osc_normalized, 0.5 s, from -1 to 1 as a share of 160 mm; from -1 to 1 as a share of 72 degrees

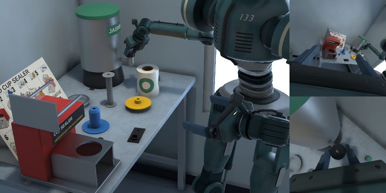R 15 -762 179, 1 -62 -79, -100 0 -1, 42. L 498 271 488, 18 -97 -14, -96 -21 19, 110. Base. Camera 1222 1045 1114, -51 -72 -48, -80 59 -3

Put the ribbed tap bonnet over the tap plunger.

[-0.011, 0.012, -0.025, 0.002, 0.000, -0.110, 0.41, 0.000, 0.000, 0.000, 0.000, 0.000, 0.000, -1.00, 0.000, 0.000, 0.000]
